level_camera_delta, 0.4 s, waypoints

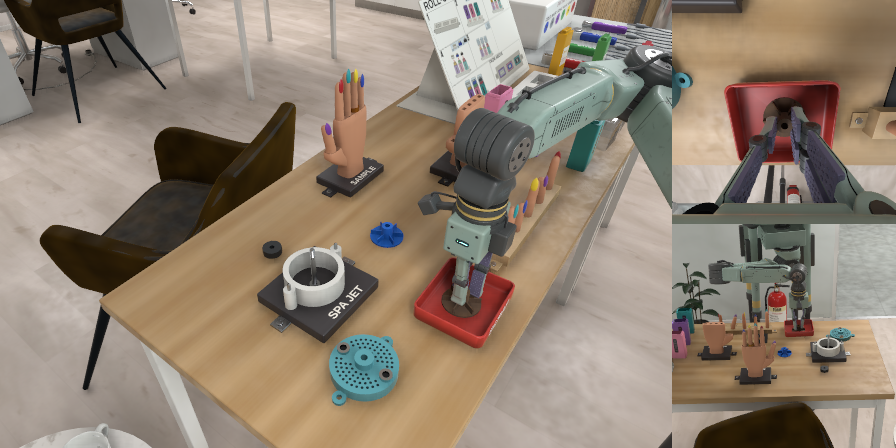R 178 541 500, 0 100 0, 62 0 79, 17. Base. Camera 579, -2 64 77, 100 3 0

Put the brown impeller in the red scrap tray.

R501501500500500500515
